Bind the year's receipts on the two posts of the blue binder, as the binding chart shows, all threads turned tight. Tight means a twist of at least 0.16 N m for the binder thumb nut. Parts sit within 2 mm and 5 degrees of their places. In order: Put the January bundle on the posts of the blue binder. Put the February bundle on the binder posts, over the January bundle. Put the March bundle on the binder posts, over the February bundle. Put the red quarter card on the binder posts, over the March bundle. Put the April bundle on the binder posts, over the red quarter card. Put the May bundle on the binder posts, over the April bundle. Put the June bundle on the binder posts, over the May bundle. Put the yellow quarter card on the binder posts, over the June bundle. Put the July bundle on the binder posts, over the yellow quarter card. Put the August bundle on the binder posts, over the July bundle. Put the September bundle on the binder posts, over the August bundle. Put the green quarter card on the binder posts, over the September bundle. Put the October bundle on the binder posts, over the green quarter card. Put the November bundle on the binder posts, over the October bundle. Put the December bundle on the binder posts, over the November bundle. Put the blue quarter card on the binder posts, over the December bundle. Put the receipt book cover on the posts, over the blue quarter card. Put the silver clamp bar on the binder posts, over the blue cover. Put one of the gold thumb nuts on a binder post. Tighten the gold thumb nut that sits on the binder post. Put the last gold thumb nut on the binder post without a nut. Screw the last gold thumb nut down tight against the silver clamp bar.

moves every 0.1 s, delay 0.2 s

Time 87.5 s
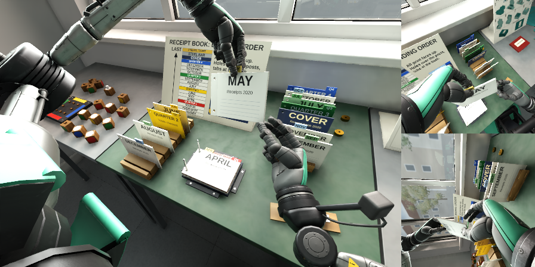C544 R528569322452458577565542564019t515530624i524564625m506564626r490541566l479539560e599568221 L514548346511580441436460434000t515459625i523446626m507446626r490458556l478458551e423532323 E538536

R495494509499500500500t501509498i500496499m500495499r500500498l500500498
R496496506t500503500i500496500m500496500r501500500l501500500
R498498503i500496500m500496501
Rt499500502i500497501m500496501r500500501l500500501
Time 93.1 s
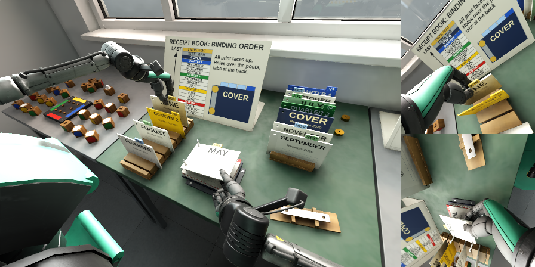C544 R505607316473514595522597492000t514539625i524553625m505552625r490543556l478541551e580581231 L461587382500600501452501412000t515460624i523446625m507446625r491460559l479460554e393532297 E538536

R499499502495500496500t500506498i499496499m500497499 L505447498499500500500
R498499502t500499500i500499500m500501500 L511452494497501501500r499499499
Rt499498500i500500499 L524466485494503501500
Rt499497500i500501499m500501499 L537481476490504501500r499499499l500499499
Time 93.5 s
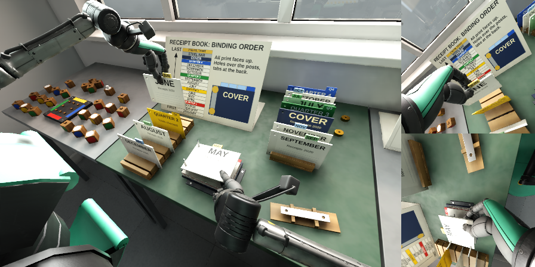C544 R505608316474528593529594480000t515540624i524555626m505553626r490543556l478541551e578579235 L462563382500600500452500412000t515460624i523446625m507446625r491459557l479459552e394532299 E538536

Rt499498500i500502500m500502500 L543490472489505501500
Rt500495500i500505500m500506500r500499501l500499501 L544492471489505501500
R506500499t500495500i499506500m501506500r500499502l501498503 L544494470488505502500
R512501497m501506500r500498506l501498505 L545494470488505502500
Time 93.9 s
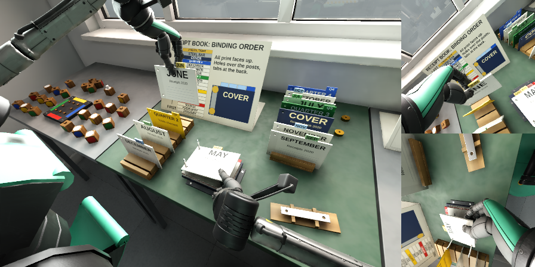C544 R505608316474528593529594480004t515536625i524557625m505555625r490543556l478541551e577579236 L475556372499599489448490415000t515460624i523446625m507446625r490458556l478459551e401532306 E538536

R516503496t500499500m501505500r500499504 L545494471489505501500e528497522
R516503496m501504500r500499507 L545494471489505501500
R516502496i500499500m501503500r500499505l500500502 L544494470489505501500
R514500497501500500500m501500500r500499503e510501489 L543495471489505501500
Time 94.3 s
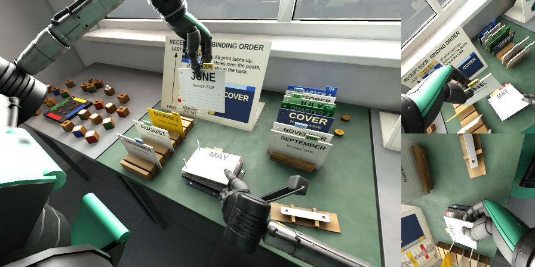C544 R509609315474528593529594480014t514532625i523563625m506560625r490541561l479539555e581578233 L493553359495596472442475422000t515460624i523446626m507446625r490458556l478458551e412532316 E538536

R508495498505499498500m500498500r500500502l500500502 L536496476490504501500
R502488498509498495500 L527497481493503500500
R500482499513498493500r500500501l500500502 L514498489496501500500
R500479500515497492500
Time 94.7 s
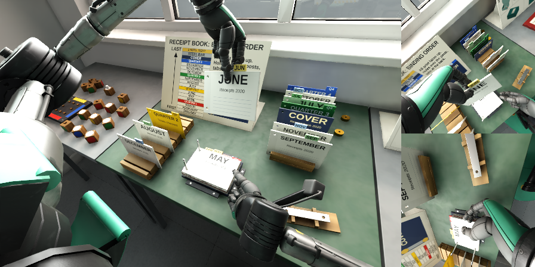C544 R514608314474524593531594485015t515532625i523562625m506562625r490540566l478539558e585578229 L512551346491590457437461433000t515460624i523446626m507446625r490458556l478458551e426530324 E538536

R502478500516497492500 L500499500
R505478500517497492500t500499500m500501500
R509480501517497491500
R511481503516497491500i500501500
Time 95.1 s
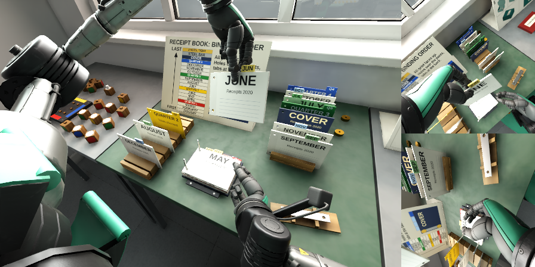C544 R515598314471506596542590507014t515532625i523562625m506561625r490540566l478539559e587576229 L515551344490589455437460434000t515460624i523446626m507446625r490458556l478458551e430530325 E538536

R512481503516497492500
R513481503517497492500t501499500m500501500
R514481504517497491500
R514481504516496491500i500501500m500501500
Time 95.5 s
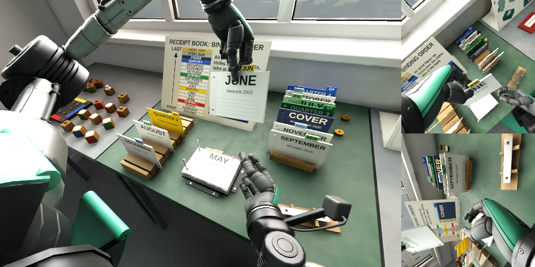C544 R519589315466487593552580530016t514531625i523562625m506562625r490540566l478539559e592573226 L515551344491589455437460434000t515460624i523446626m507446625r490458556l478458551e429530325 E538536

R514482504516496492500
R514482504516497492500t500499500i500501500m500501500
R514481504517497491500
R513481503516497492500i500501500
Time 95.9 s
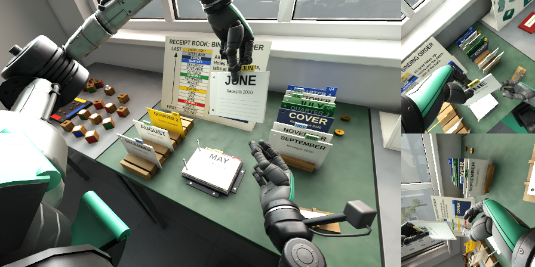C544 R525581317459470586559563550018t515530625i523563625m506563625r490540566l478539559e597570223 L515551344491589455437460434000t515460624i523446626m507446625r490458556l478458551e429530325 E538536

R511485503513497493500
R508488502510498495500
R505494501506499497500
Lm498511494r500499500
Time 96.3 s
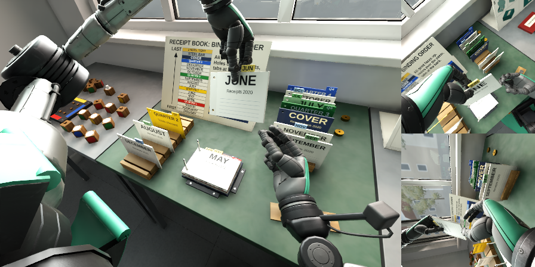C544 R530573318451458576563544564019t515530625i523564625m506564625r490540566l478539559e600567219 L515551344491589455437460434000t515460624i523446626m507446625r490458556l478458551e429530325 E538536

hold
hold
R495494506498500502500
R491489512497500504500t500501500i500498500m500499500
